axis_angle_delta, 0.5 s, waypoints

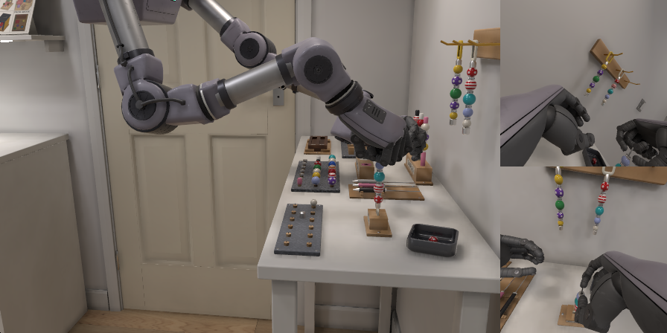R 572 -295 129, 5 44 -90, 96 -25 -7, 5, tips 15 32 109, 22 59 110, 5 43 71, -11 40 63, -27 38 58. L 619 -186 142, 0 -98 -19, -95 6 -29, 21, tips 15 -29 125, 22 -65 126, 5 -65 125, -12 -65 122, -32 -65 109. Base. Camera 481 -1140 338, -17 95 -25, 99 17 -2

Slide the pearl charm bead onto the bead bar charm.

right position: -0.2 -1.6 0.2; gripper: 0.6; thumb: 0.0 -0.1 0.0; index: 0.0 0.3 0.0; middle: 0.0 0.0 0.3; ring: 0.0 0.0 0.3; little: 0.0 0.0 0.1
left gripper: 2.0; thumb: 0.0 -0.1 0.0; index: 0.0 0.0 0.0; middle: 0.0 0.0 0.0; ring: 0.0 0.0 0.0; little: 0.0 0.0 0.0
base: 0.0 0.0 0.0
